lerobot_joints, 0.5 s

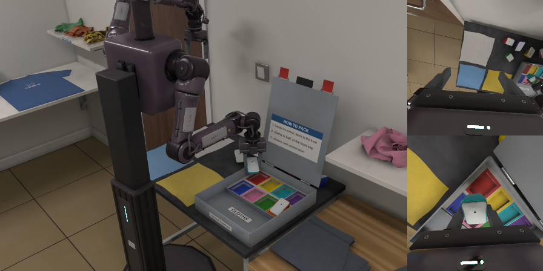R joints -24 2 7 118 50 -96 -99, 298 -323 120, 1 1 -100, 70 -72 0, 49. L joints 139 28 -128 99 -72 40 153, 491 160 478, 0 0 -100, 0 -100 0, 110. Torso joints 901. Base. Camera -972 -1297 1137, 62 62 -48, 68 -73 -6
{"right_j1.pos": -23.9, "right_j2.pos": 1.8, "right_j3.pos": 6.6, "right_j4.pos": 118.0, "right_j5.pos": 49.8, "right_j6.pos": -96.1, "right_j7.pos": -99.0, "right_grip.pos": 45, "left_j1.pos": 138.8, "left_j2.pos": 27.6, "left_j3.pos": -127.8, "left_j4.pos": 99.1, "left_j5.pos": -72.4, "left_j6.pos": 39.6, "left_j7.pos": 153.3, "left_grip.pos": 100, "t1.pos": 900.8, "forward.pos": 0.0, "left.pos": 0.0, "turn_left.pos": 0.0}

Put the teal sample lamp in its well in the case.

{"right_j1.pos": -16.9, "right_j2.pos": 2.6, "right_j3.pos": 15.6, "right_j4.pos": 110.9, "right_j5.pos": 55.1, "right_j6.pos": -98.7, "right_j7.pos": -92.0, "right_grip.pos": 42, "left_j1.pos": 138.9, "left_j2.pos": 27.6, "left_j3.pos": -127.7, "left_j4.pos": 99.1, "left_j5.pos": -72.5, "left_j6.pos": 39.6, "left_j7.pos": 153.3, "left_grip.pos": 100, "t1.pos": 900.6, "forward.pos": -0.1, "left.pos": -0.1, "turn_left.pos": 0.0}
